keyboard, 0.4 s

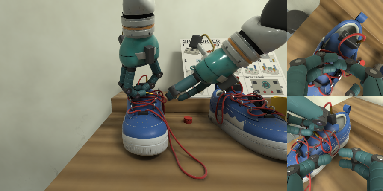R 78 60 319, -55 61 57, 70 -4 72, 12, tips 0 -15 130, 12 14 131, -12 14 131. L -3 50 331, 4 85 52, 84 -31 44, 0, tips 0 6 129, 12 -3 130, -12 -5 131. Base. Head 0 10. Camera 159, 0 17 98, 100 0 0

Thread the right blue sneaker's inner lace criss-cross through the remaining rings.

R> a17 r21 s2 k5 q1 l8 x1 L> a1 r14 s6 k9 q1 l3
